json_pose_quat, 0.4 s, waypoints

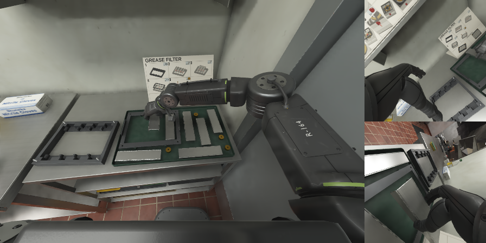R 532 140 117, 34 3 -94, -8 100 0, 45, tips 13 11 104, 19 68 105, 5 68 105, -8 34 48, -18 34 44. L 375 459 456, 0 0 -100, -100 0 0, 81, tips 13 11 103, 20 -89 104, 5 -90 105, -8 -33 56, -18 -33 50. Base. Head 0 50. Camera 130 3 573, 64 0 -77, 0 -100 0
{"right": {"position": [0.532, 0.140, 0.117], "rotation": [0.174, -0.041, 0.984, 0.006], "gripper": 0.045, "thumb": [0.013, 0.011, 0.104], "index": [0.019, 0.068, 0.105], "middle": [0.005, 0.068, 0.105], "ring": [-0.008, 0.034, 0.048], "little": [-0.018, 0.034, 0.044]}, "left": {"position": [0.375, 0.459, 0.456], "rotation": [0.002, 0.707, -0.707, 0.000], "gripper": 0.081, "thumb": [0.013, 0.011, 0.103], "index": [0.020, -0.089, 0.104], "middle": [0.005, -0.090, 0.105], "ring": [-0.008, -0.033, 0.056], "little": [-0.018, -0.033, 0.050]}, "base": [0.000, 0.000, 0.000], "head": [0.000, 0.880]}

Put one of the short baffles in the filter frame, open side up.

{"right": {"position": [0.532, 0.137, 0.117], "rotation": [0.174, -0.041, 0.984, 0.008], "gripper": 0.030, "thumb": [0.014, 0.034, 0.099], "index": [0.019, 0.056, 0.103], "middle": [0.005, 0.055, 0.102]}, "left": {"position": [0.375, 0.455, 0.457], "rotation": [0.001, 0.707, -0.707, 0.000], "thumb": [0.013, 0.010, 0.103], "middle": [0.006, -0.090, 0.105], "ring": [-0.008, -0.034, 0.055], "little": [-0.018, -0.032, 0.051]}, "base": [-0.001, 0.030, 0.024]}
